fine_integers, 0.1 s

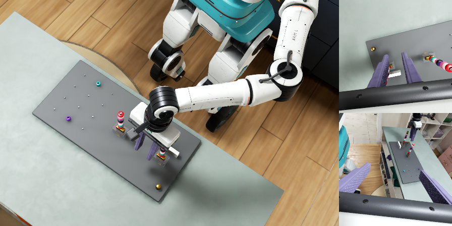R 365 -299 387, 21 79 -57, 98 -18 10, 128. L 626 223 136, 17 1 -99, 8 -100 1, 33. Camera 961 460 1344, -35 -20 -91, -69 72 11
36537,-29883,38671,-18044,-15823,-10381,12800,62583,22340,13643,-31263,-1321,-2644,3333

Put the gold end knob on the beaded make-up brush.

36547,-29902,38701,-18032,-15821,-10382,12800,63723,25791,11304,-31128,-3233,-1476,3124
